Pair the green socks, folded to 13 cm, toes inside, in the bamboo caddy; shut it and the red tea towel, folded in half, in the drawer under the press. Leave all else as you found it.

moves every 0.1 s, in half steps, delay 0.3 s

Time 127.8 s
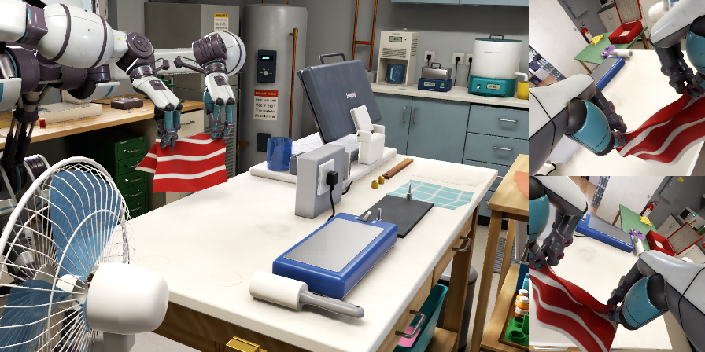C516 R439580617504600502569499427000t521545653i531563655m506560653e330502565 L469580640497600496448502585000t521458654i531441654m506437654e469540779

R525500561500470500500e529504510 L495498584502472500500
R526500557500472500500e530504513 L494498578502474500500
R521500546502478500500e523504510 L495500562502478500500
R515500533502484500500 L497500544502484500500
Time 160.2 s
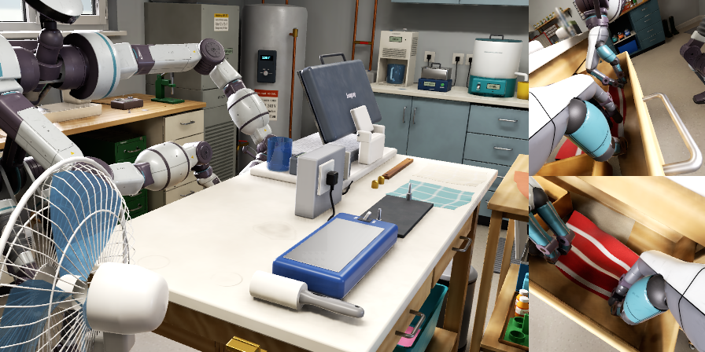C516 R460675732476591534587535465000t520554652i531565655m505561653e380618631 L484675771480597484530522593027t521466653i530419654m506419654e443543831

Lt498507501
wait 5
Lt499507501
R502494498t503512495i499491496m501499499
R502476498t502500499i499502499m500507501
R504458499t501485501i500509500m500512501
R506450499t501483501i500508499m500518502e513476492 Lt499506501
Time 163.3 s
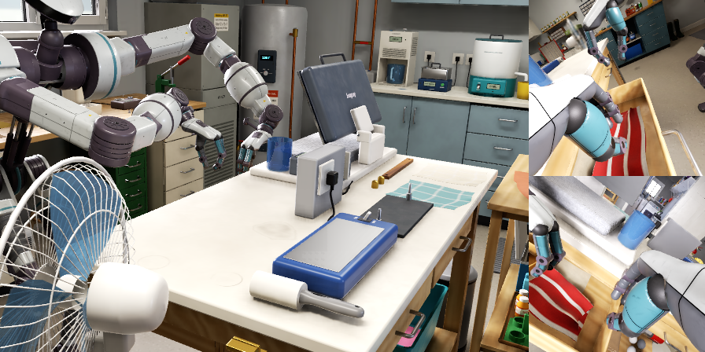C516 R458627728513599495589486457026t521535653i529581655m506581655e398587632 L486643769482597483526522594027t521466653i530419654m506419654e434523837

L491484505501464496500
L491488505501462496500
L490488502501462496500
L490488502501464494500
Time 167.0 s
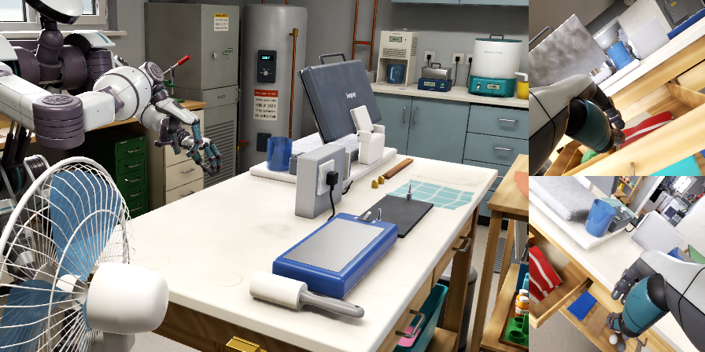C516 R439604688500600501596500472026t521535653i529581655m506581655e376565586 L454646766550582472428557540000t522452653i530433655m506435654e340570871

R499492467 L494520489495502493500t501483494i499511495m500506497e668420485
R495492469500502500500 L492520489497502493500t501492497i499506498m500502499e635456476
R493492465 L495524495497500491500t501499500i500501500m500499501e618482470
R495490457500502500500 L495532495496500489500t501500500e639494454
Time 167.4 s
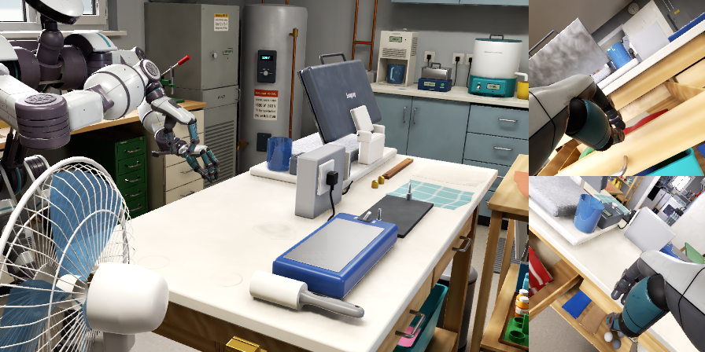C516 R438603681500600501596500471026t521535653i529581655m506581655e370564580 L453651766554579470431562538000t522450653i530435655m506436654e364555873

R494490446500502500500 L493540495494500489500e653504440
R495490441500502500500 L493544493494500487500t500499499e644522433
R493486430500504500500 L497546491494498487500e628542429
R489480415500504500500 L502550488496498489500e617554425
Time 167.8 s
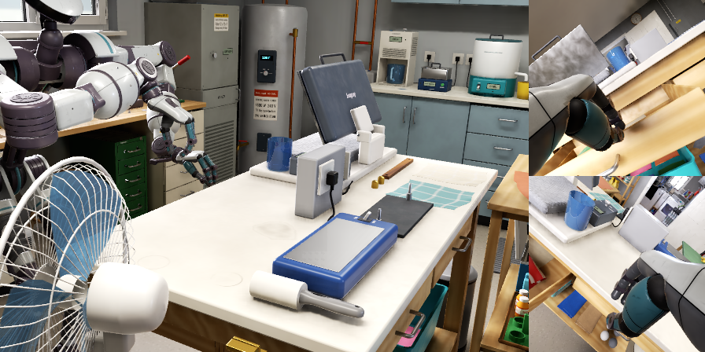C516 R436600672500600501595500470026t521535653i529581655m506581655e364563575 L452656765559573466436568536000t521449653i530434655m506438654e392548867

R487480415500504500500 L508548485497498491500e593550431
R489486429 L514538486t501497500i500502499e558540452
R495490457500502500500 L514524490500498498500e526522478
R499494482
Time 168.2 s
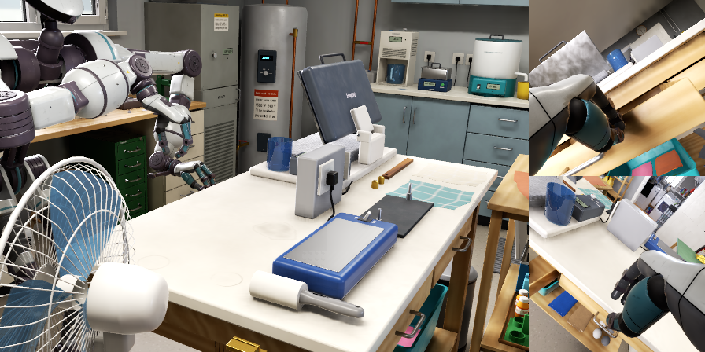C516 R435597657500600500595500468026t521535653i529581655m506581655e352561566 L451665763565566462442575532000t521450652i530435655m506437654e419555853

hold
hold
hold
L520500489
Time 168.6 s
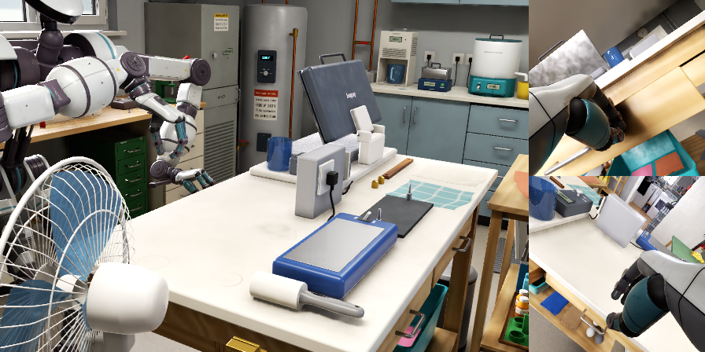C516 R434595647500600501594500466026t521535653i529581655m506581655e343560561 L453670761566564462444577531000t521450653i530435654m506437654e427561847

L540500478
L557500468m500499500
L569500462e505508493
L575500459e503512494
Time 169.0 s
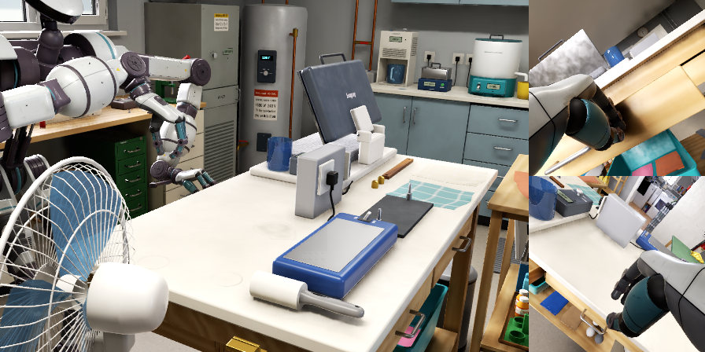C516 R434595647500600501594500466026t521535653i529581655m506581655e343560561 L453670761566564462444576531000t521449653i530435655m506437654e427561847

L573500459e505510495
L571498460
L571498460
L573498459
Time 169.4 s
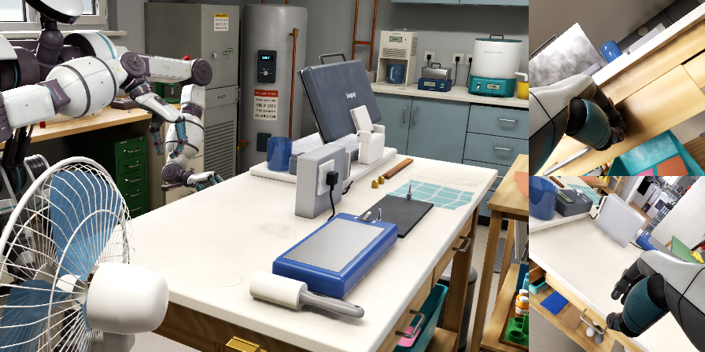C516 R434595647500600500594500466026t521535653i529581655m506581655e343560561 L468670753567564462444577531000t521450653i530435654m506439653e428563845

L573498459
L571498460
L567500462
L553500470
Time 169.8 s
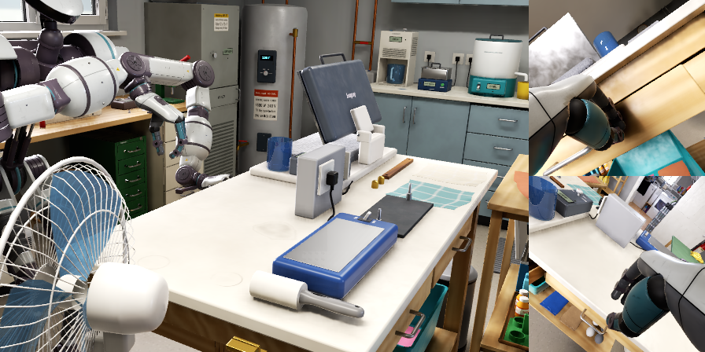C516 R433595647500600500594500466026t521535653i529581655m506581655e343560561 L483670744566564462444577531000t521450653i530435654m506439653e431565842

L540500478e517506480
L531500482
L526500486
L522500487
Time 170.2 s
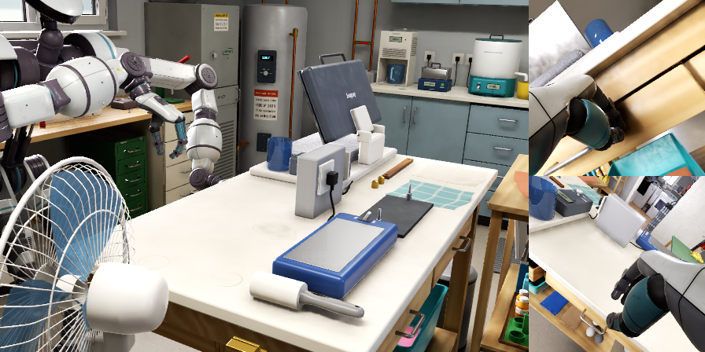C516 R434595647500600500594500466026t521535653i529581655m506581655e343560561 L495670737566564462444577531000t521450653i530435654m506439653e435568838

L520500489
L513500492
hold
hold
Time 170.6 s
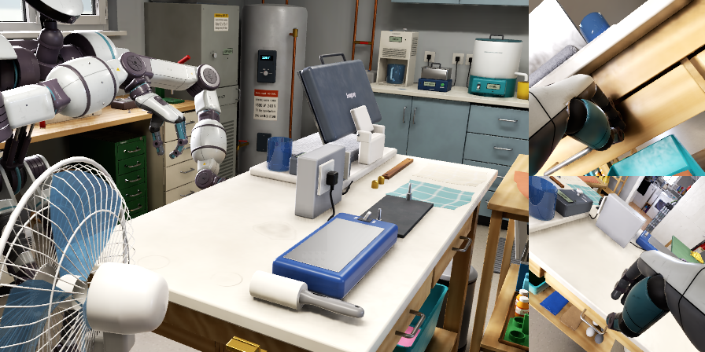C516 R434595647500600500594500466026t521535653i529581655m506581655e343560561 L502670734566564462444577532000t521450653i530435654m506439653e438569835

hold
L493496505502500502500t500500499i500498500m500494502
L476488514503500505500t500510500i500488501m499483503
L453480527505500507500t500522501i500482501m500478503
L436472537505500509500t500523501i500481501m500479501
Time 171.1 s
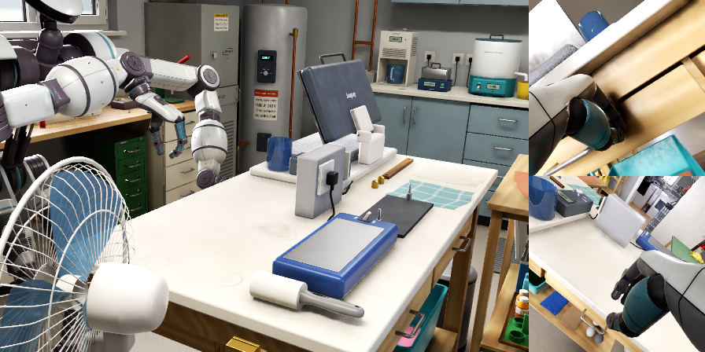C516 R433595647500600500594500466026t521535653i529581655m506581655e343560561 L502670733567564462444577531000t521450653i530436654m506441652e438569835

L427470541505502509500t500516500i500484500m500486499
L427468543505502509500m500490499
L429470542503500509500
L436474537503500509500i500498500m500497500
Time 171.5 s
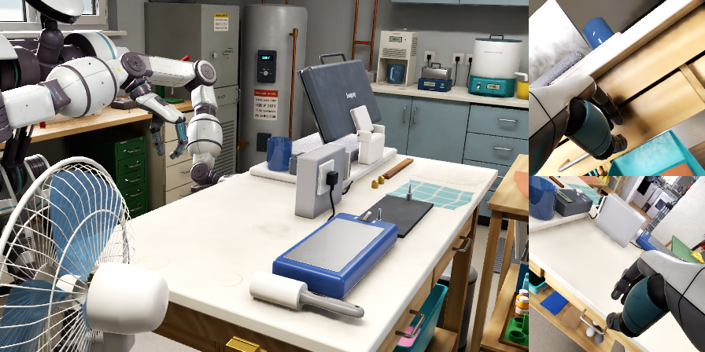C516 R434595647500600501594500466026t521535653i529581655m506581655e343560561 L494666738564568464441573533029t521468654i530419655m506419655e433564841

L449480529503502507500
L464486521503502505500
L482492509
hold
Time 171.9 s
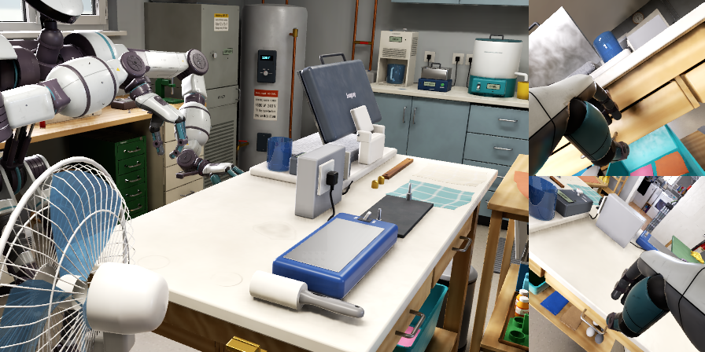C516 R434595647500600501594500466026t521535653i529581655m506581655e343560561 L479660747560573466436569535045t521475653i530410655m506409654e423554851

L500500500
hold
hold
hold
